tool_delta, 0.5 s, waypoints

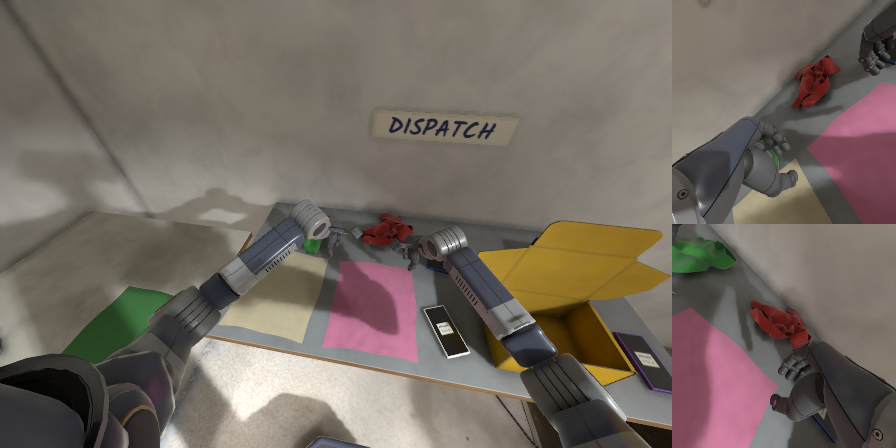R 231 605 488, 0 100 0, -1 0 100, 30, tips 15 24 124, 21 69 125, 4 70 126, -12 70 122, -28 72 109. L -11 557 504, 0 100 0, -30 0 -95, 30, tips 15 -24 124, 21 -69 125, 4 -69 125, -12 -70 122, -27 -72 109. Base. Head 10 42. Camera 684, 0 67 74, 100 0 0

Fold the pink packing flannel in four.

R496504536500500500499t500500500i500500500m500500500r500500500l500500500 L528466582501499504499t500500500i500500499m500500501r500500500l500500500
